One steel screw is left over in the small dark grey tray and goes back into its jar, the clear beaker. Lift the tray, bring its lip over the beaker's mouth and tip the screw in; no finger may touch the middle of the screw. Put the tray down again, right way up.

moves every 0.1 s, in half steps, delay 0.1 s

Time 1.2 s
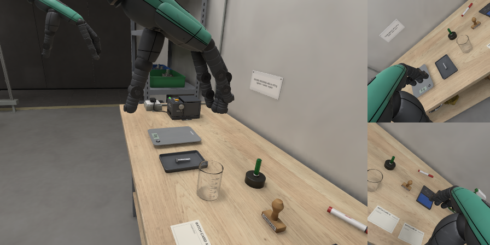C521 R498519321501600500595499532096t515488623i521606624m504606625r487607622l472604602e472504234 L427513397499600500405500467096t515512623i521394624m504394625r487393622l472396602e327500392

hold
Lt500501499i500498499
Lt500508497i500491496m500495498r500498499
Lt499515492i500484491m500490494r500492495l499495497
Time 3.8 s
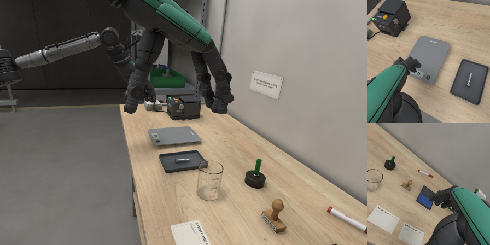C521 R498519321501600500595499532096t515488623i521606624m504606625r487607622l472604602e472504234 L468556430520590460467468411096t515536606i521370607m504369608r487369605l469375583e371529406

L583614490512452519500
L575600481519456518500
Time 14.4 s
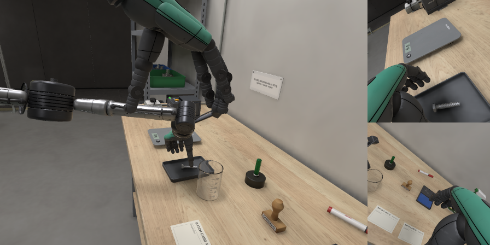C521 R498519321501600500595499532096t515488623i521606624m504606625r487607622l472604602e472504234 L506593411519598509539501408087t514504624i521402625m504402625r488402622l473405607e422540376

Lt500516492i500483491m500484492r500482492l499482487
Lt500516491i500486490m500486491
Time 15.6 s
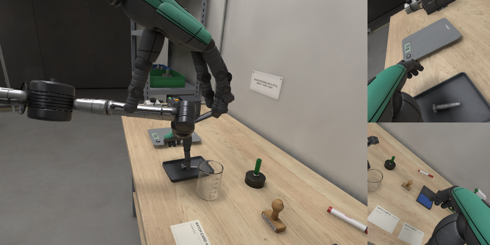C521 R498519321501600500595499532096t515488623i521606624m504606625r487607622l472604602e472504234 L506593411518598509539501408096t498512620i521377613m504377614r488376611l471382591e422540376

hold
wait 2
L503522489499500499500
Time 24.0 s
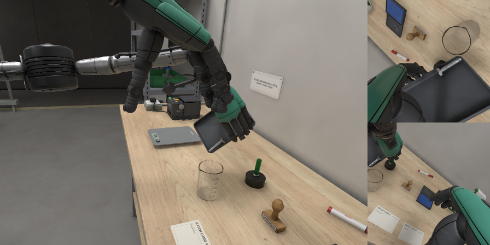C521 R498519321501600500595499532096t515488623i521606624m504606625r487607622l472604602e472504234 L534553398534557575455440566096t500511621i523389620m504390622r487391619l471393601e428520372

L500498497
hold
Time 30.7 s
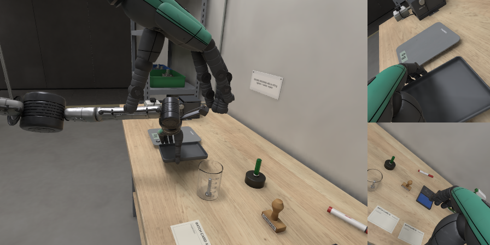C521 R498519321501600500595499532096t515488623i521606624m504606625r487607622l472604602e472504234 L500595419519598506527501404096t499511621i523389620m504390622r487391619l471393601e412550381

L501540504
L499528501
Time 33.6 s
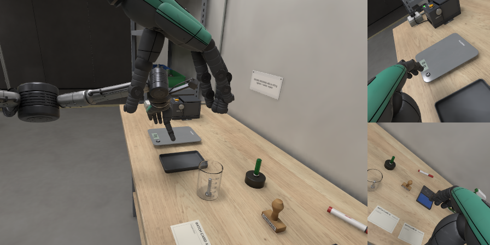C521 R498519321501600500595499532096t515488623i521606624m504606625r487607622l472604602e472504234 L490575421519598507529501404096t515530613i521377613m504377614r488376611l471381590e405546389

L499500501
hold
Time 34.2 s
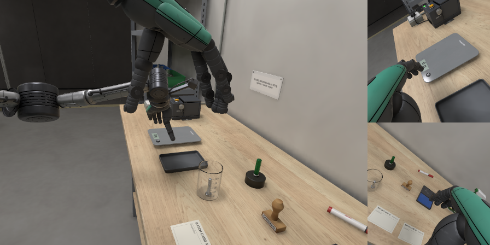C521 R498519321501600500595499532096t515488623i521606624m504606625r487607622l472604602e472504234 L490575421519598507529501404096t515530613i521377613m504377614r488376611l471381590e404546390

hold
hold
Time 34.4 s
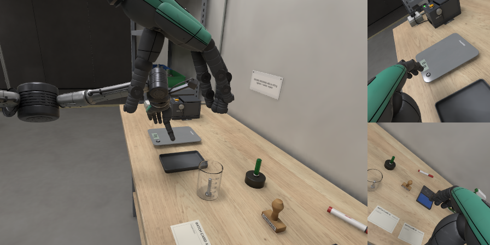C521 R498519321501600500595499532096t515488623i521606624m504606625r487607622l472604602e472504234 L490575421519598507529501404096t515530613i521377613m504377614r488376611l471381590e404546390

done
